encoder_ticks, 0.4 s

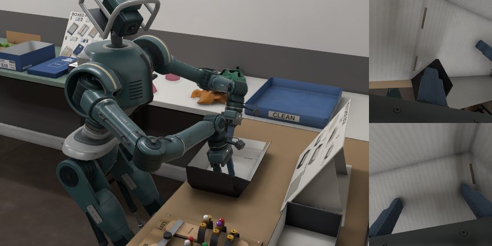R joints 67 26 -81 101 -126 87 74, 475 -68 16, 28 0 -96, -1 -100 0, 99. L joints 49 47 -54 111 -99 83 54, 420 134 57, 1 -42 -91, 0 -91 42, 0. Torso joints 347. Base. Camera 841 -1483 853, -32 86 -40, 93 36 2
2805,2348,1122,3202,612,3043,2886,99,2610,2580,1438,3309,922,2991,2658,0,347,0,0,2048

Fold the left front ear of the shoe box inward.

2791,2343,1108,3180,602,3025,2879,100,2619,2547,1426,3303,905,2994,2684,0,346,0,0,2048
